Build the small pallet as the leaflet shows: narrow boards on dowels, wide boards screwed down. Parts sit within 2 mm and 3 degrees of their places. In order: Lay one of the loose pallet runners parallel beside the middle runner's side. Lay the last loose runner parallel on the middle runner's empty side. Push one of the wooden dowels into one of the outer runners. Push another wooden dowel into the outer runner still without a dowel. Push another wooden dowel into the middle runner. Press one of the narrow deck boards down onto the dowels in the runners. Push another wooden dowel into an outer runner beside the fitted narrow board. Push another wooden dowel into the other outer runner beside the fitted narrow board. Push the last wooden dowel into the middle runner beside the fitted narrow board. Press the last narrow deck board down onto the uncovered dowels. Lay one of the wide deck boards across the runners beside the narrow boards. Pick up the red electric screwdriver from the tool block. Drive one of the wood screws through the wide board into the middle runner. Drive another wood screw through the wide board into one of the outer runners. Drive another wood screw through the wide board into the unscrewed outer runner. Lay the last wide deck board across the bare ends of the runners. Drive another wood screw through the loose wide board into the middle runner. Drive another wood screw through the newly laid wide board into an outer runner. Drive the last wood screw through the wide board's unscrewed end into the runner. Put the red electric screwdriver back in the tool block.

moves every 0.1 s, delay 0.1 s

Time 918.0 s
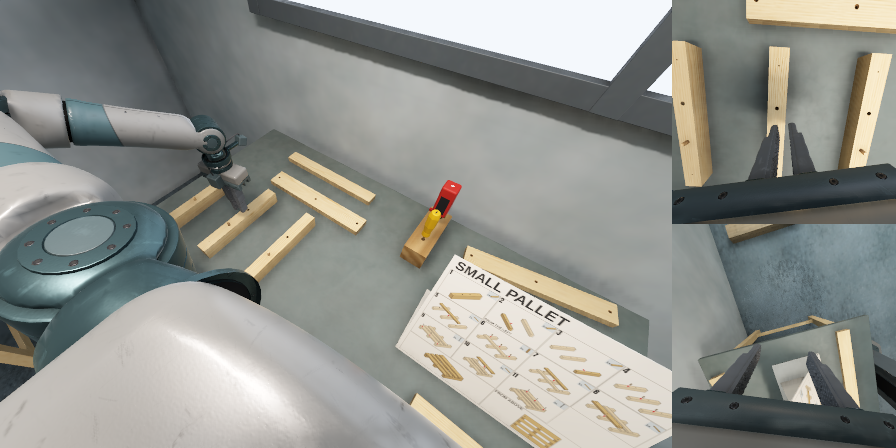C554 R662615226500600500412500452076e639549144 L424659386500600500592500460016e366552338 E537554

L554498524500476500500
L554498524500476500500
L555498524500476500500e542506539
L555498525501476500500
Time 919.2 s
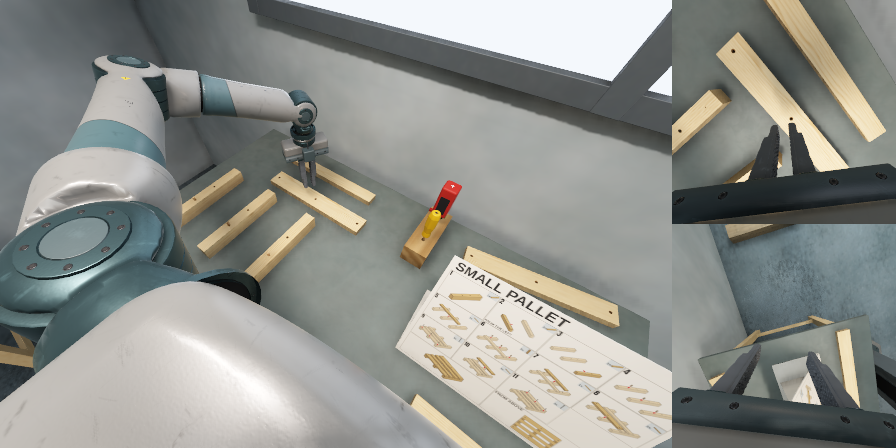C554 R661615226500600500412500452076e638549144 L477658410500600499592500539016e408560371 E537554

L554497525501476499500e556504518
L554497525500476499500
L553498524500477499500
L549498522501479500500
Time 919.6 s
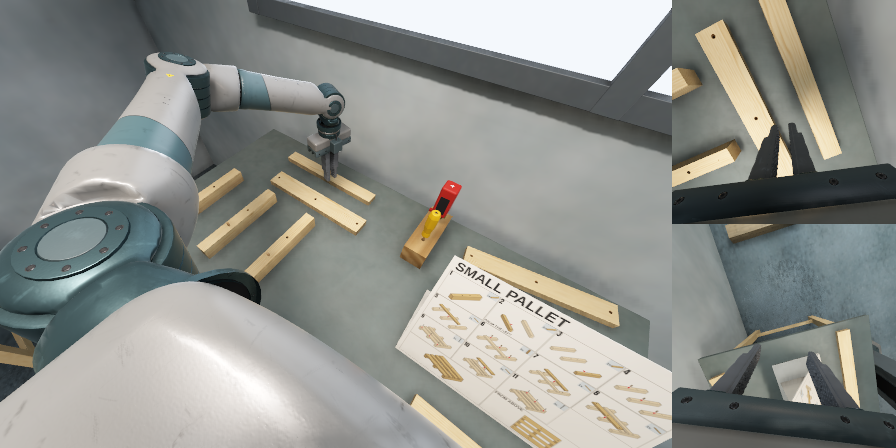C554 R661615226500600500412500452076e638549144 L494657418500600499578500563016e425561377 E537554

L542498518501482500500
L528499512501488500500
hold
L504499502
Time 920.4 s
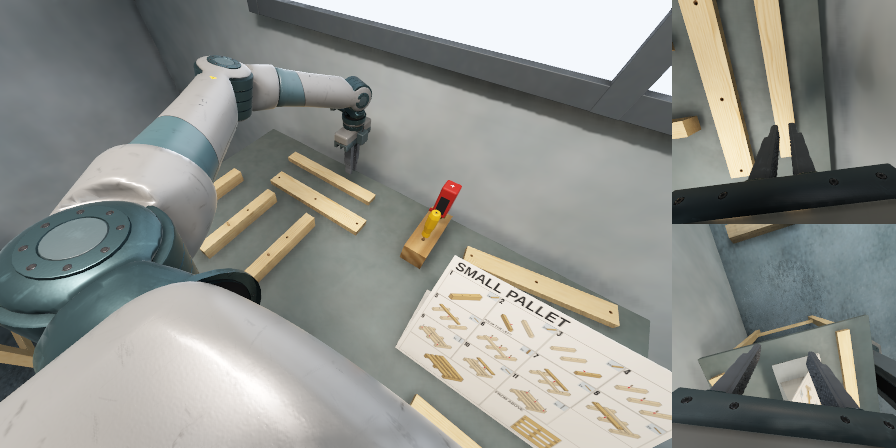C554 R661615226500600500412500452076e638549143 L510657425500600500561500579016e443563380 E537554

L488508508500500500540
L477517517500500500540
L467525524500499500538e499513498
L464529527e500515497
L462530527e503517498
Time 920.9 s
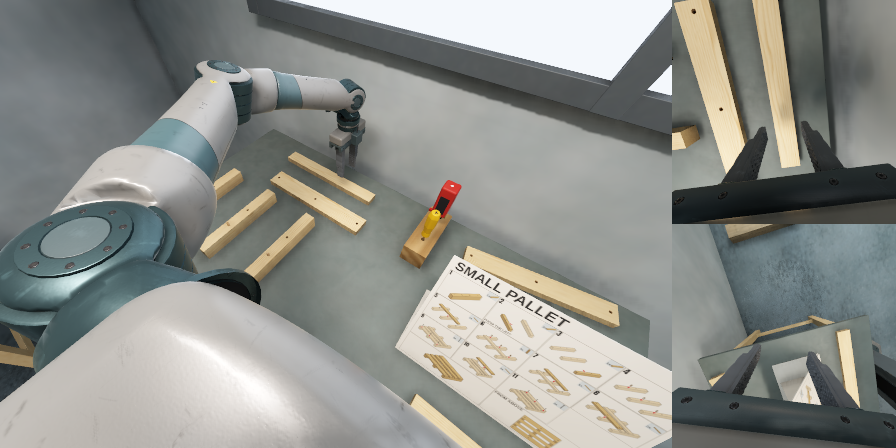C554 R661615226500600500412500452076e638549144 L505661430500600500561500579059e441566380 E537554

L464530527
L469528522
L477527517
L486528509
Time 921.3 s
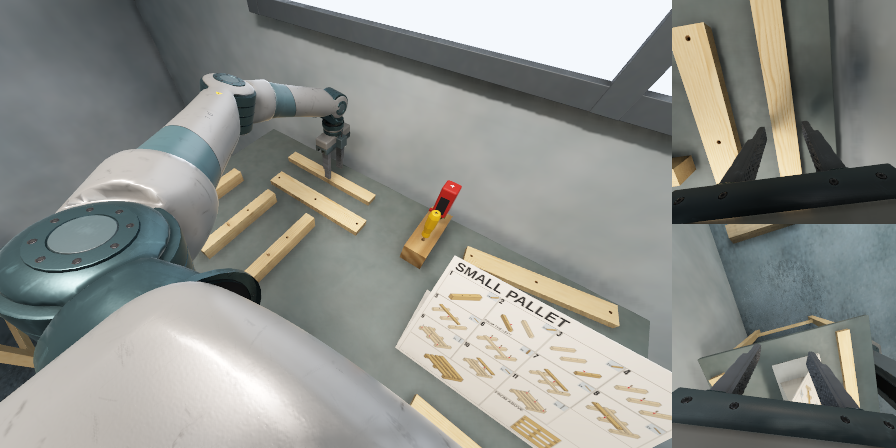C554 R661615226500600500412500452076e638549143 L494671438500600499561500579059e442571378 E537554

L493527504
L498520501
hold
hold
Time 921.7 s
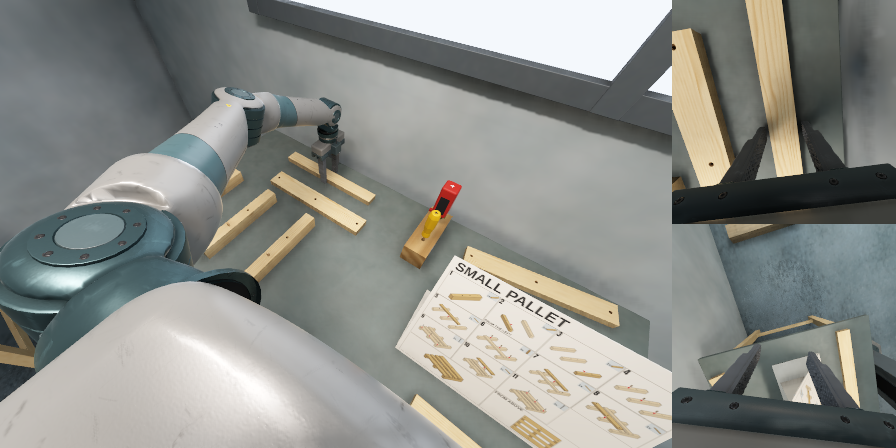C554 R661615226500600500412500452076e638549143 L491679441500600499561500579059e445577377 E537554

hold
hold
L499499499500500500460
L499499499500500500460
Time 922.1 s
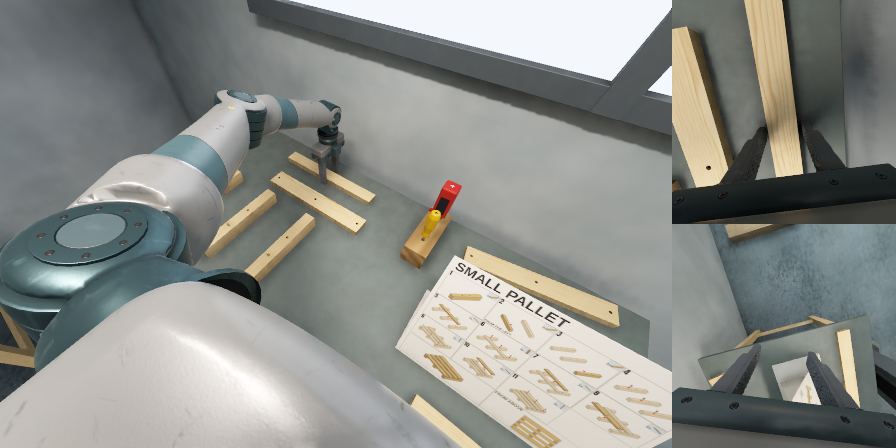C554 R661615226500600500412500452076e638549143 L491681441500600500561500579059e446578377 E537554

L499499499500500500460
L499499499500500500490
L499496499500500500490
L499481499500500500490
L499463499
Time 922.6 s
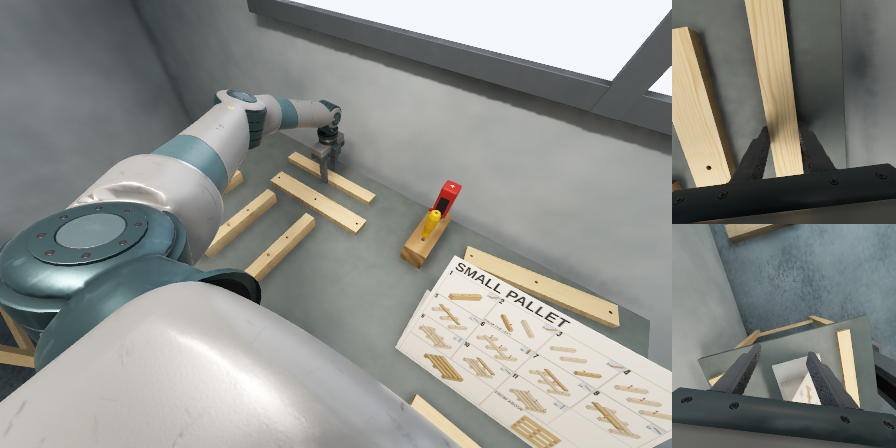C554 R661615226500600500412500452076e638549143 L490681441500600500561500579044e446578377 E537554

L498448499e482469505
L493443495e475466504
L479453484e459469499
L464467471500501500500e444475494
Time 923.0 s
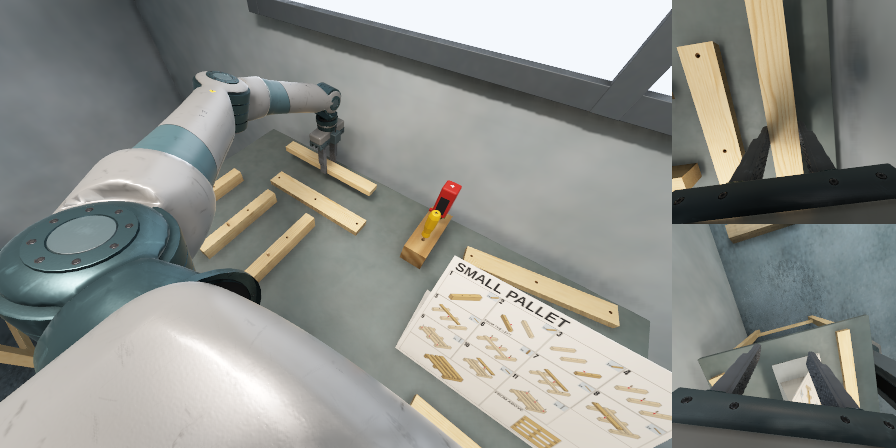C554 R661615226500600500412500452076e638549143 L490665440500600500561500579044e439570378 E537554

L450482460499502500500e433482487
L444491454499502499500e429486481
L441497451499502499500
L441499451
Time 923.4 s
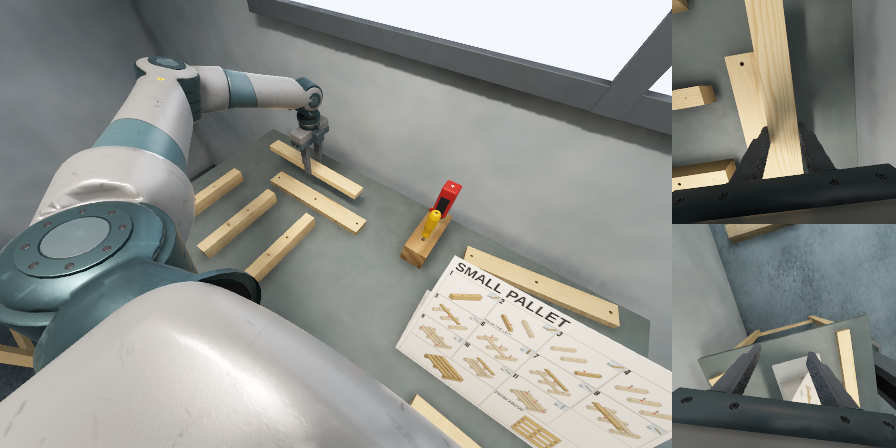C554 R661615226500600500412500452076e638549143 L477660430500600501562499578044e419562375 E537554

L441499451
L441499451
L441499451
L441499451
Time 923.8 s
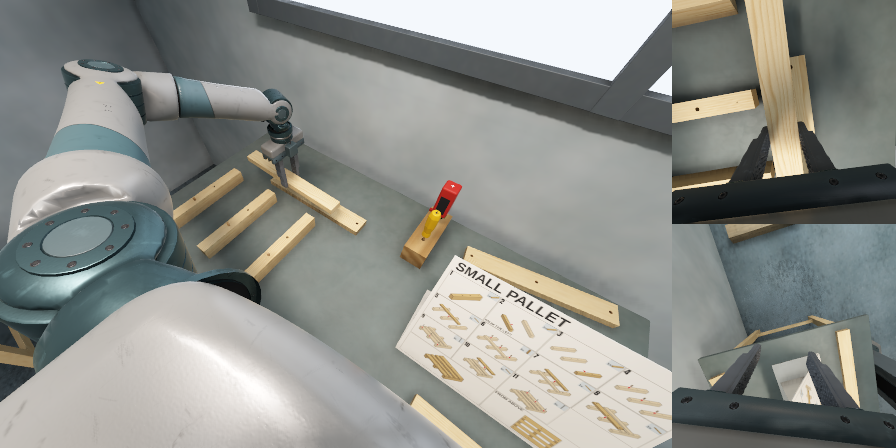C554 R661615226500600500412500452076e638549144 L456660413500600501563499578044e396559365 E537554

L441499451
L441499451
L442499451
L442499452
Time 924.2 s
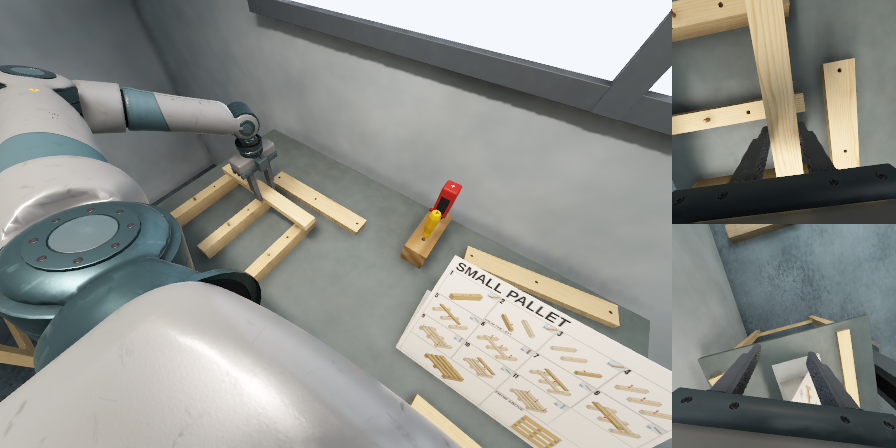C554 R661615226500600500412500452076e638549144 L439660400501600501563499578044e378556351 E537554

L442499452
Re501499501 L443499453e463485450
L451505459e471489458
L463510468e481494470
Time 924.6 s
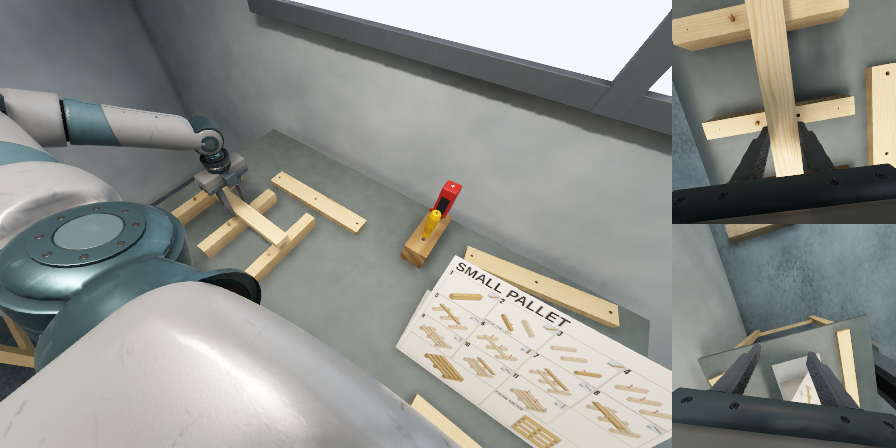C554 R661615226500600500412500452076e639549144 L419660383500600501563499578044e365550336 E537554

L477511480
hold
hold
hold
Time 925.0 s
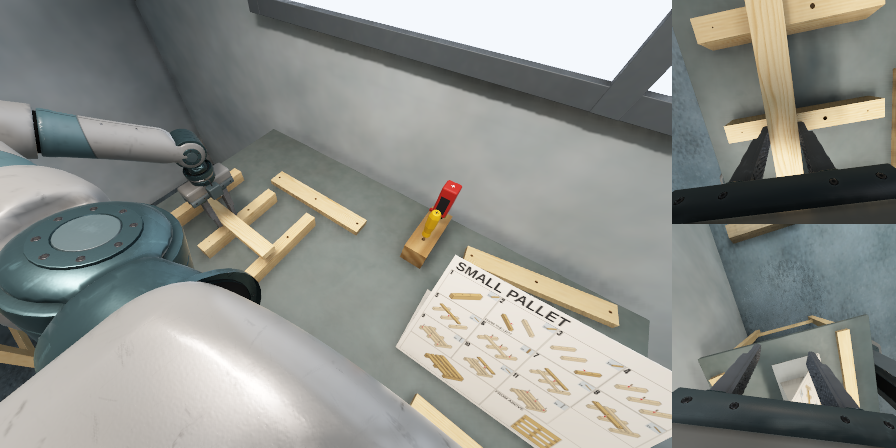C554 R662615226500600500412500452076e639549144 L411663377501600500563500578044e360548328 E537554

hold
hold
L499500498500498500500
L499502498500496500500
L499504498
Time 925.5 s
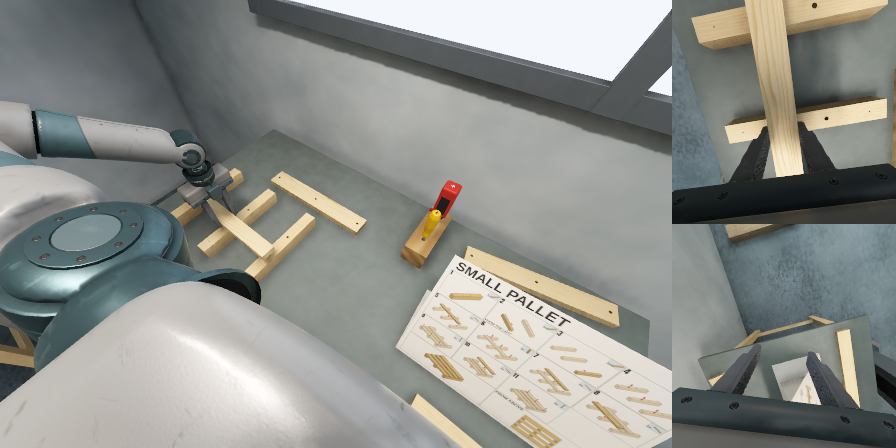C554 R662615226500600500412500452076e639549144 L411663376500600500562500578044e360548328 E537554

L500505499
L500505499500499500500
L500505499
L500506499
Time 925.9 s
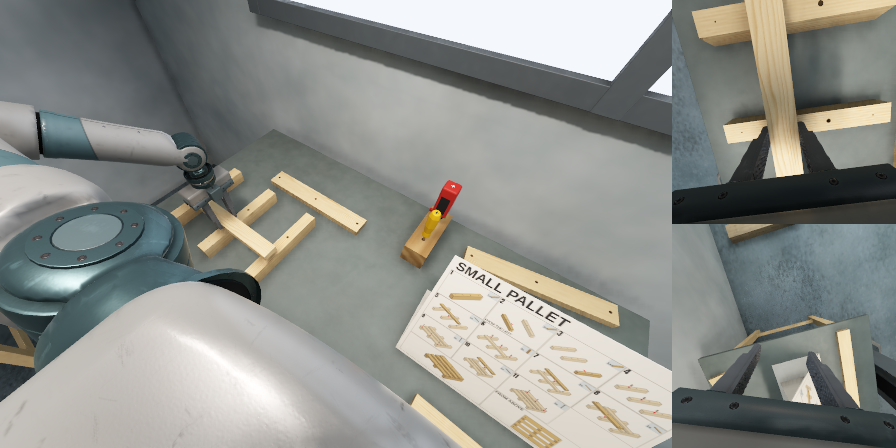C554 R662615226500600500412500452076e639549144 L411665376500600500560500580044e360549328 E537554

L500506499
L499506499
L499506499
hold
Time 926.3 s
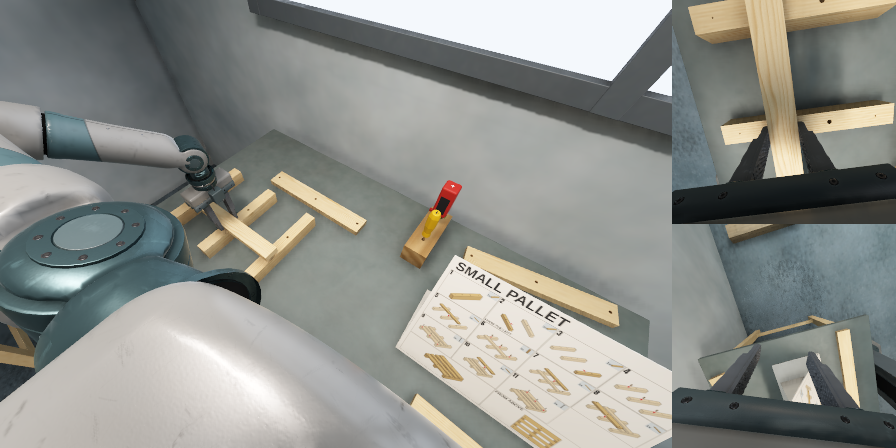C554 R662615226500600500412500452076e639549144 L411667376500600500560500580044e361549330 E537554

hold
hold
L499505499500500500510
hold
hold
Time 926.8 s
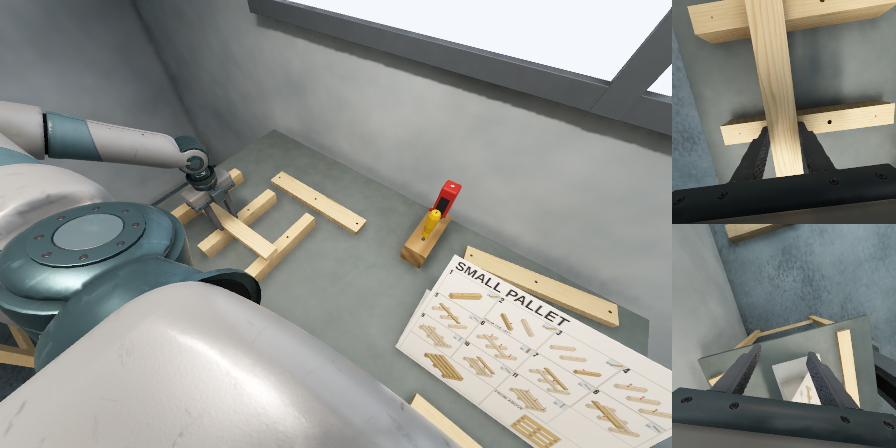C554 R662615226500600500412500452076e638549145 L411667377500600500560500580049e361549331 E537554

hold
L500497499
L500486499
L502476497
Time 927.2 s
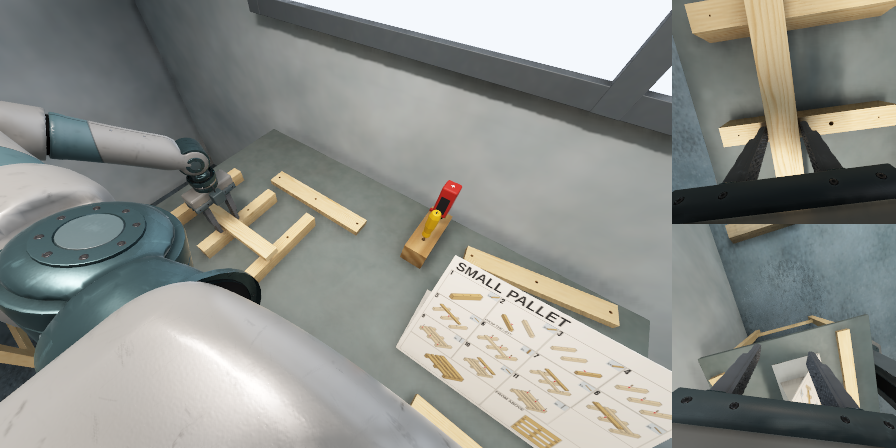C554 R662615226500600500412500452076e639549144 L411669376500600500560500580054e361549330 E537554

L514475489
L528482477
L543490466
L551495460
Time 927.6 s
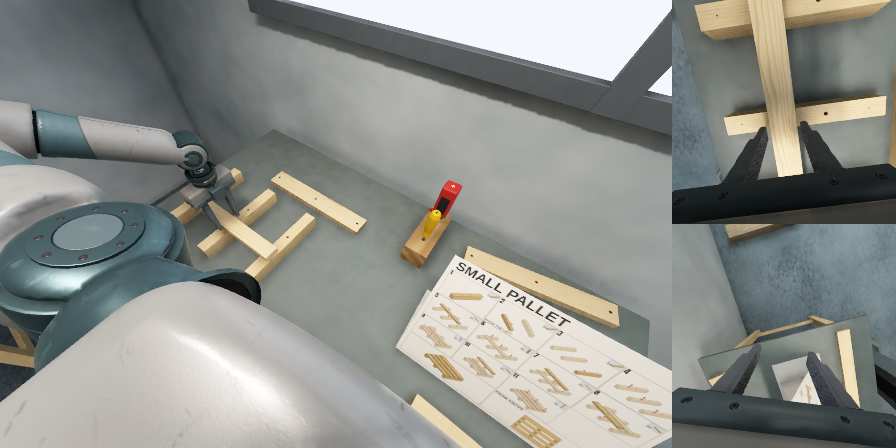C554 R662615226500600500412500452076e639549144 L415662373500600500560500580054e360548328 E537554

L552498460
L546499464
L531499475
L516499485
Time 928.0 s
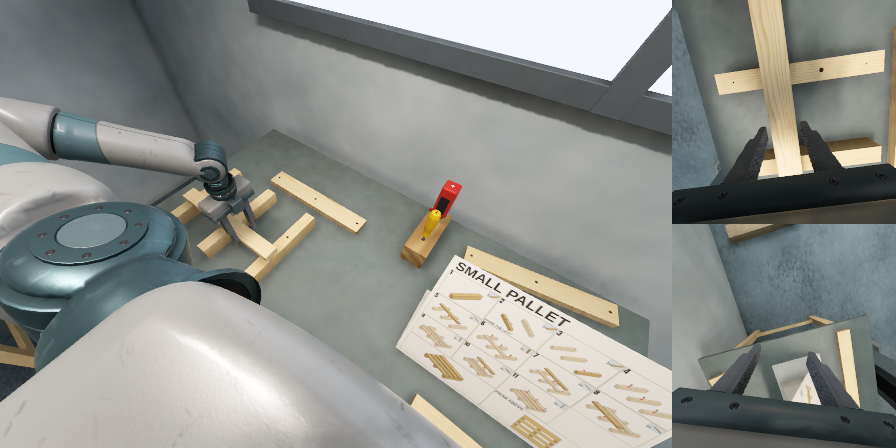C554 R662615226500600500412500452076e639549144 L431661361500600500560500580054e363550334 E537554

hold
hold
L500500499
hold
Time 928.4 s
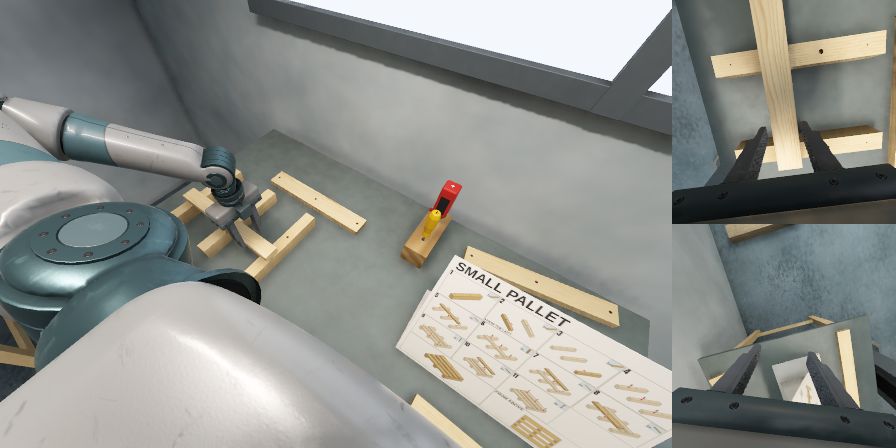C554 R661615226500600500412500452076e638549144 L435661358500600500560500580054e365551336 E537554

hold
L499499500500500500460
hold
hold
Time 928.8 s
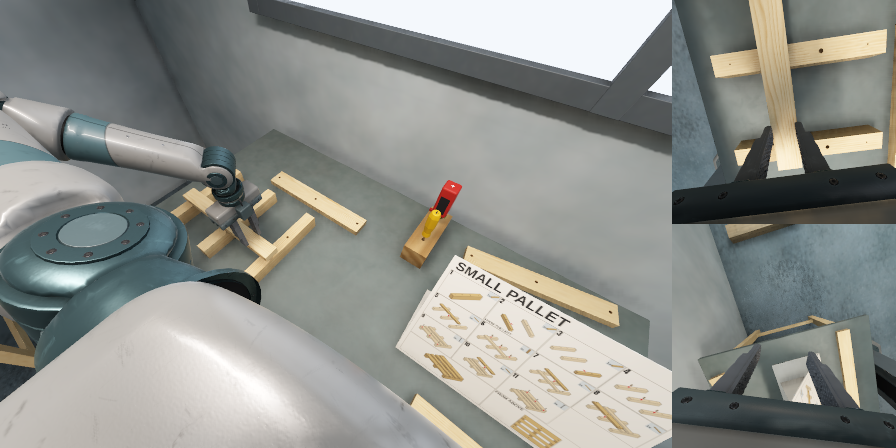C554 R662615226500600500412500452076e638549144 L435661358500600500560500580037e365551336 E537554

hold
L500501499
L500506499
L500512499
L500517499
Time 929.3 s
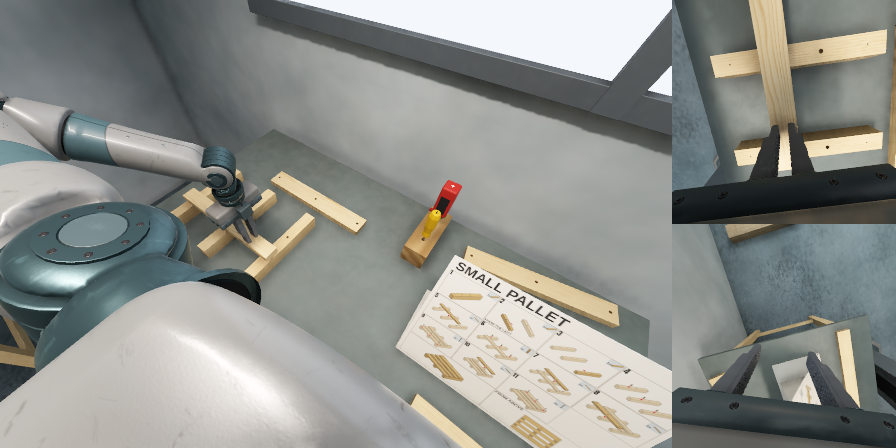C554 R662615226500600500412500452076e639549144 L435661358500600500560500580014e365551336 E537554

L500519500
L499522500
L499526500
L498525501
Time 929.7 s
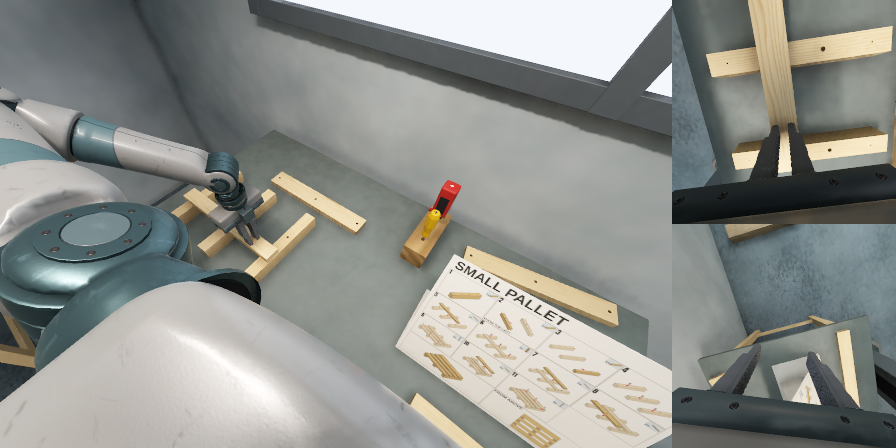C554 R661615227500600501412500452076e638549145 L435665359499600501560500580014e366552340 E537554

hold
L498502502500500500500
hold
L499502503
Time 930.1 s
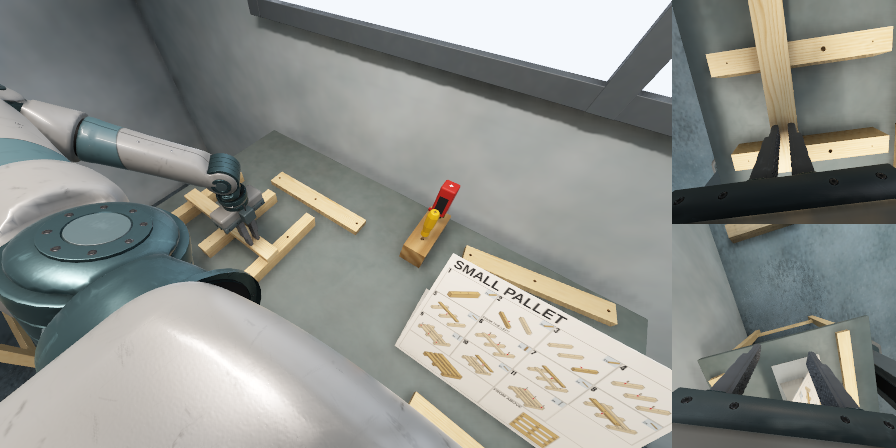C554 R661616227500600501412500452076e638549146 L435665359498600501560500580014e366552341 E537554

hold
hold
L499502501
L499501500
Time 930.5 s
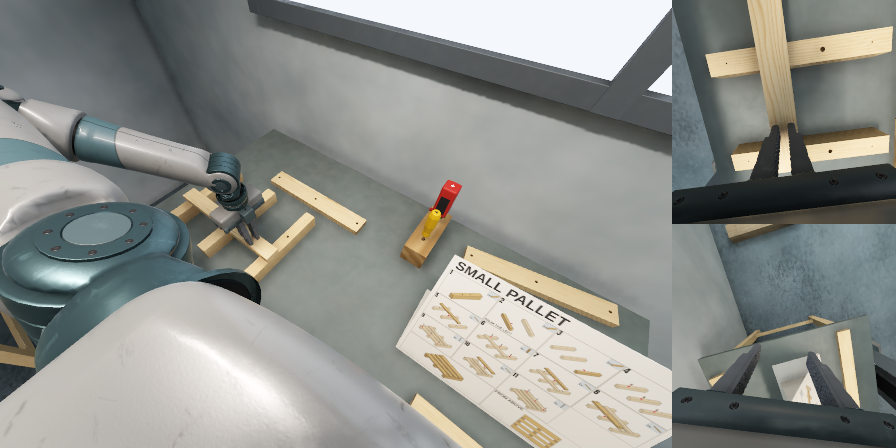C554 R662615226500600500412500452076e639549145 L435664358498600501560500580014e367552339 E537554

L499500500
L499499499
L498501500
R499500499 L498506499
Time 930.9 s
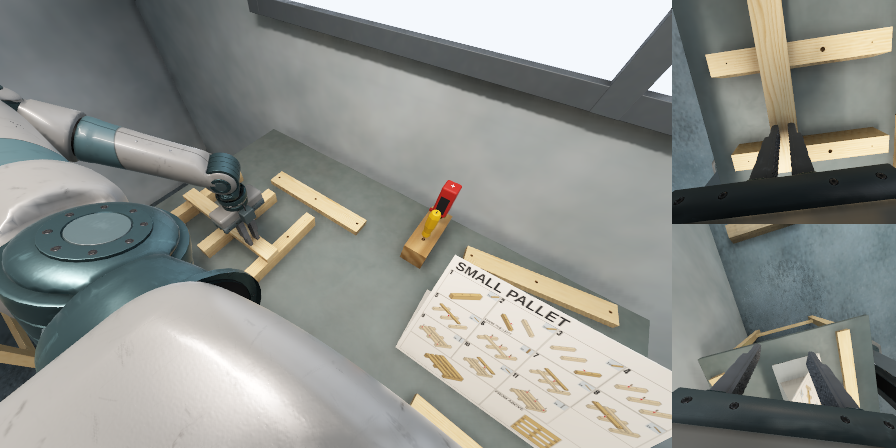C554 R662615226500600500412500452076e639549144 L435665358498600501560500580014e367552339 E537554

L498510499
L498515499
L497518499
hold
